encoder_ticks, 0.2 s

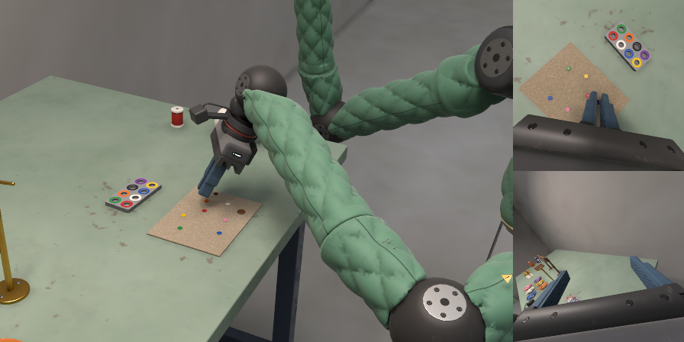R joints 20 50 48 128 -121 88 16, 540 -686 367, 98 -9 -18, -12 -98 -16, 110. L joints 78 1 -76 96 -127 97 71, 711 -306 42, 42 -13 -90, -29 -96 0, 8. Torso joints 474. Camera 1100 671 683, -39 -78 -50, -90 42 5
2275,2619,2591,3502,670,3053,2228,110,2933,2054,1179,3141,602,3147,2857,8,474

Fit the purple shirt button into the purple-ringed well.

2275,2619,2590,3502,670,3053,2228,110,2947,2020,1179,3069,604,3104,2795,6,474
